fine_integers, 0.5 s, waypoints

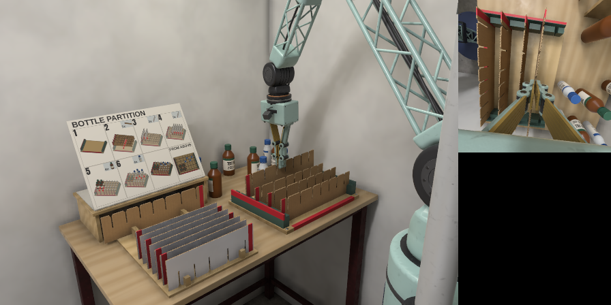R 710 -195 147, 0 -4 -100, 100 0 0, 1. Camera -199 757 620, 75 -58 -31, -62 -78 -4
70983,-19515,14697,22010,22003,-518,149

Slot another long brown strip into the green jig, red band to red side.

70934,-19567,11790,22089,22095,-238,0
